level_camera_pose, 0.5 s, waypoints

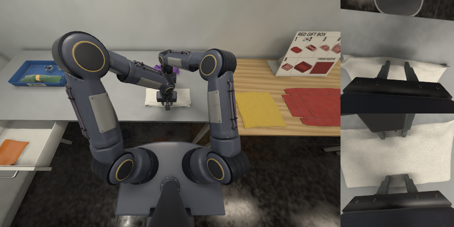R -19 621 500, 0 99 -14, -100 0 1, 40. L -19 622 385, 0 99 14, -100 0 1, 40. Base. Head 0 63. Camera 1487, 0 89 45, 100 0 0
R495655375500599486400500501040 L495655346500599514400500501040 B500500500 E500500

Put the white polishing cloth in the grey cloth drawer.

R495656375500599486400500501034 L495656346500599513400500501036
